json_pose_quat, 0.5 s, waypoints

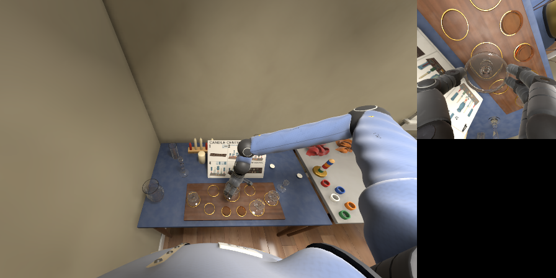R 510 -165 128, 3 4 -100, -80 60 1, 86, tips 0 -56 176, 15 52 178, -15 53 178. Base. Camera 137 -7 985, 68 0 -74, -1 -100 0
{"arm": {"position": [0.510, -0.165, 0.128], "rotation": [0.021, -0.447, 0.894, 0.014], "gripper": 0.086, "thumb": [0.000, -0.056, 0.176], "index": [0.015, 0.052, 0.178], "middle": [-0.015, 0.053, 0.178]}, "base": [0.000, 0.000, 0.000]}

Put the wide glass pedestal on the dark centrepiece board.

{"arm": {"position": [0.503, -0.176, 0.121], "rotation": [0.012, -0.447, 0.894, 0.012], "gripper": 0.071, "thumb": [0.000, -0.028, 0.173], "index": [0.015, 0.030, 0.175], "middle": [-0.015, 0.031, 0.175]}}
